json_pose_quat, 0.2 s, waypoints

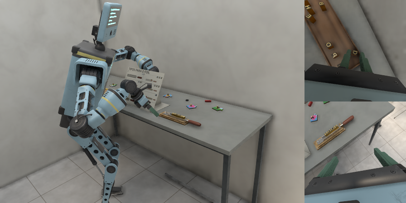R 399 -390 172, 58 16 -79, 27 -96 0, 110. L 448 453 54, -6 61 -79, 99 11 1, 27. Base. Camera 342 -1610 701, 4 93 -36, 100 -7 -6
{"right": {"position": [0.399, -0.390, 0.172], "rotation": [0.044, -0.939, -0.127, -0.317], "gripper": 0.110}, "left": {"position": [0.448, 0.453, 0.054], "rotation": [0.237, -0.630, -0.707, -0.219], "gripper": 0.027}, "base": [0.000, 0.000, 0.000]}

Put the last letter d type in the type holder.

{"left": {"position": [0.448, 0.460, 0.049], "rotation": [0.240, -0.630, -0.705, -0.217]}}
